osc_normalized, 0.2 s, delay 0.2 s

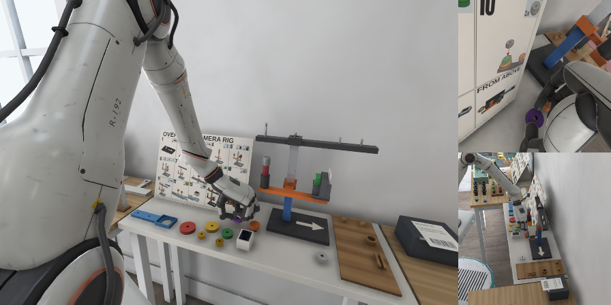R 566 163 23, 1 0 -100, 65 -76 1, 13, tips 25 42 155, 25 90 156, 9 62 94, -14 57 84, -30 58 76. Camera 74 -211 481, 72 62 -31, 65 -76 1

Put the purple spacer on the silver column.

[-0.156, -0.113, 0.214, 0.001, 0.003, -0.026, 1.00, 0.000, 0.000, 0.000, 0.000, 0.000, 0.000, 0.000, 0.006, -0.005, 0.000, 0.000, 0.000, 0.000, 0.000, 0.000]
